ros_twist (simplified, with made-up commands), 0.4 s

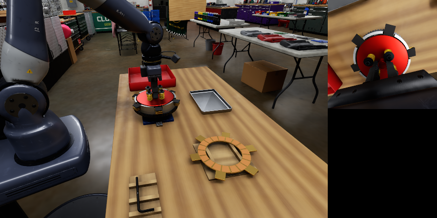R 457 37 916, 1 0 -100, -30 -95 -1, 23. Base. Camera 199 -564 1228, 38 77 -51, 89 -46 -4

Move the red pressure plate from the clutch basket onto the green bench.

twist: {linear: {x: 0.005, y: 0.008, z: 0.001}, angular: {x: 0.00, y: 0.01, z: 0.00}}
gripper: {position: 0.000}
cmd_vel: {linear: {x: 0.000, y: 0.000}, angular: {z: 0.000}}
